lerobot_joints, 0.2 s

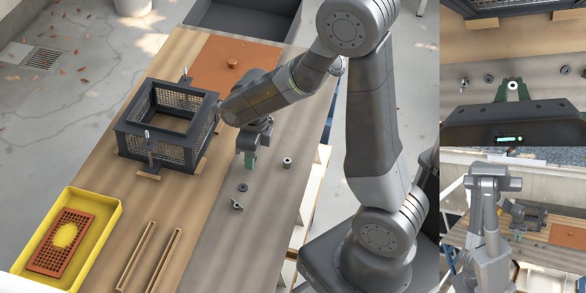R joints 67 26 111 0 43 -14, 138 -350 885, 0 0 -100, -79 -61 0, 19. Torso joints 418. Camera 689 357 1894, -37 -57 -73, -83 55 -1
{"j1.pos": 66.8, "j2.pos": 25.9, "j3.pos": 111.4, "j4.pos": -0.2, "j5.pos": 42.6, "j6.pos": -14.1, "grip.pos": 17, "t1.pos": 417.8}

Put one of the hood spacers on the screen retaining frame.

{"j1.pos": 66.3, "j2.pos": 20.7, "j3.pos": 108.2, "j4.pos": -0.2, "j5.pos": 51.0, "j6.pos": -13.7, "grip.pos": 0, "t1.pos": 417.8}
